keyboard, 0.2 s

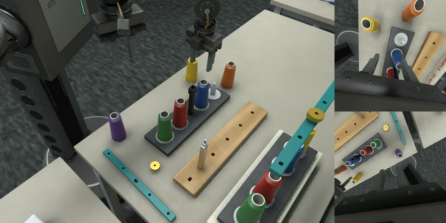R -110 393 536, 0 100 1, -87 0 -49, 31. L 114 544 708, 0 100 0, 73 0 -68, 60. Base. Camera 715, 0 75 67, 100 0 0

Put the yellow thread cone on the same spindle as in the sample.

R> d24 f14 s16 e8 L> a6 f3 w42
